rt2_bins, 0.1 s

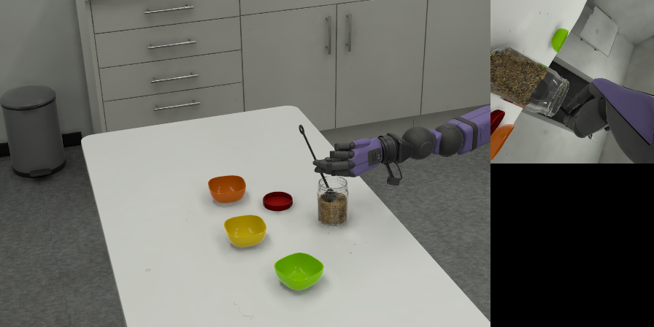R 548 78 137, 85 -51 -10, 52 84 16, 3, tips 15 39 122, 23 55 121, 6 58 122, -8 29 64, -17 31 57. Camera 1121 1599 971, -23 -86 -45, -96 27 -4

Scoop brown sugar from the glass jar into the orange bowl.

0 127 128 125 130 129 128 255 128 128 128 128 128 128 128 128 128 128 128 128 128 128 128
